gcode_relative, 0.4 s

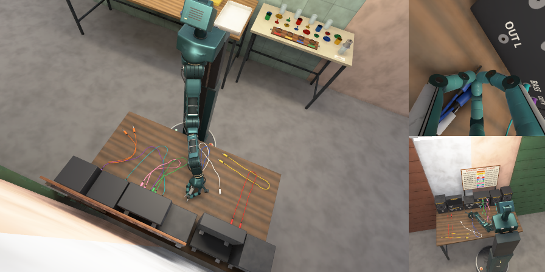R 584 238 26, 71 -9 -70, 24 -90 36, 2, tips 0 -12 151, 7 4 150, -7 4 149. Base. Camera 869 305 1374, -47 -10 -88, -39 91 11

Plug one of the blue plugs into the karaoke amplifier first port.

G91 G1 X-1.4 Y21.0 Z-0.5 A0.0 B0.4 C0.0 S0.1
M100 (index) -0.8 -1.0 -0.6
M100 (middle) 1.1 -0.6 0.4
